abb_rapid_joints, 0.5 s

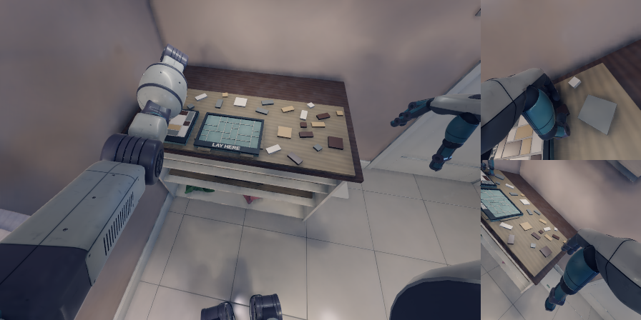R joints 5 46 50 138 65 -97 11, 425 -507 245, 0 0 -100, 100 0 0, 119, tips 21 -14 152, 30 130 154, 6 130 155. L joints 83 0 -18 40 -22 -96 90, 961 232 21, 0 0 -100, -15 -99 0, 21, tips 24 -29 134, 25 -86 135, 8 -54 93. Torso joints 451. Base. Camera 199 -11 615, 54 -9 -84, -16 -99 0
T_ROB_R: MoveAbsJ [5.3,46.3,50.4,138.1,64.6,-96.5,10.5], vmax, fine, tool0;
T_ROB_R: g_MoveTo 119.0;
T_ROB_R: Set_thumb [21.3,-13.5,151.9];
T_ROB_R: Set_index [30.0,129.6,153.6];
T_ROB_R: Set_middle [5.7,130.2,154.5];
T_ROB_L: MoveAbsJ [82.5,0.0,-18.1,40.1,-22.1,-95.8,89.6], vmax, fine, tool0;
T_ROB_L: g_MoveTo 21.0;
T_ROB_L: Set_thumb [24.3,-29.1,133.6];
T_ROB_L: Set_index [25.3,-86.4,135.0];
T_ROB_L: Set_middle [8.4,-54.5,93.0];
Set_torso [451.4];
Set_base [0.0,0.0,0.0];

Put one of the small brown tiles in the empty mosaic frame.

T_ROB_R: MoveAbsJ [5.3,46.3,50.4,138.1,64.6,-96.5,10.6], vmax, fine, tool0;
T_ROB_L: MoveAbsJ [83.5,-0.8,-18.2,38.5,-22.3,-95.5,90.1], vmax, fine, tool0;
T_ROB_L: g_MoveTo 19.4;
T_ROB_L: Set_thumb [23.4,-29.1,132.9];
T_ROB_L: Set_index [25.3,-85.4,135.0];
T_ROB_L: Set_middle [8.6,-54.5,93.6];
